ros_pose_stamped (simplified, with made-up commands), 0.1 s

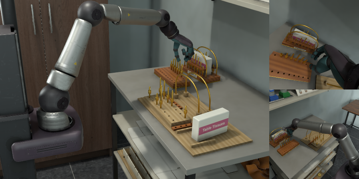R 687 191 126, 2 6 -100, 99 -16 1, 20, tips 15 29 125, 23 65 126, 7 64 125, -10 40 65, -22 39 59. Base. Camera -50 -1226 668, 30 86 -41, 94 -33 0
pose: {position: {x: 0.6874, y: 0.1908, z: 0.1261}, orientation: {x: -0.761, y: -0.648, z: -0.029, w: 0.016}}
gripper: {position: 0.0204}
thumb: {thumb_x: 0.0146, thumb_y: 0.0290, thumb_z: 0.1245}
index: {index_x: 0.0234, index_y: 0.0646, index_z: 0.1259}
middle: {middle_x: 0.0067, middle_y: 0.0642, middle_z: 0.1250}
ring: {ring_x: -0.0102, ring_y: 0.0404, ring_z: 0.0653}
little: {little_x: -0.0218, little_y: 0.0389, little_z: 0.0595}
base: {forward: 0.0000, left: 0.0000, turn_left: 0.000}

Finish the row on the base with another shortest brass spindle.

pose: {position: {x: 0.6617, y: 0.1352, z: 0.1573}, orientation: {x: -0.747, y: -0.664, z: -0.022, w: 0.014}}
gripper: {position: 0.0202}
thumb: {thumb_x: 0.0146, thumb_y: 0.0291, thumb_z: 0.1245}
index: {index_x: 0.0235, index_y: 0.0654, index_z: 0.1260}
middle: {middle_x: 0.0067, middle_y: 0.0640, middle_z: 0.1249}
ring: {ring_x: -0.0102, ring_y: 0.0403, ring_z: 0.0655}
little: {little_x: -0.0216, little_y: 0.0390, little_z: 0.0596}
